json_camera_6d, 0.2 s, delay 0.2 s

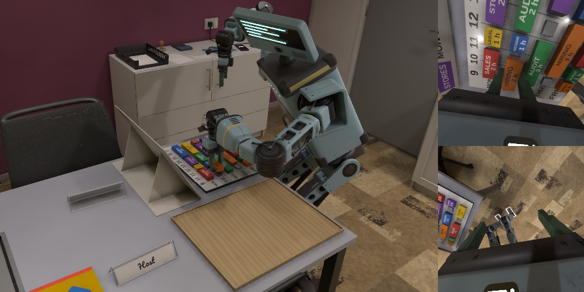R 22 -333 2027, -3 87 49, 17 -48 86, 110. L -12 73 1657, -3 87 49, 82 -26 51, 30. Base. Camera 945, 4 -87 -50
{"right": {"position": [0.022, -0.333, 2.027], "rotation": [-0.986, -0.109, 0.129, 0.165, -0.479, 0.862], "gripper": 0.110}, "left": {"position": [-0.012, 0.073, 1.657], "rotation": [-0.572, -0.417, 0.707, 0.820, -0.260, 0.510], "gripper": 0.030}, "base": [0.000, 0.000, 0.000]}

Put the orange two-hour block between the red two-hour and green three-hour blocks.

{"right": {"position": [0.022, -0.333, 2.027], "rotation": [-0.986, -0.109, 0.129, 0.165, -0.478, 0.862], "gripper": 0.110}, "left": {"position": [-0.012, 0.077, 1.662], "rotation": [-0.572, -0.419, 0.706, 0.820, -0.260, 0.510], "gripper": 0.020}, "base": [0.000, 0.000, 0.000]}
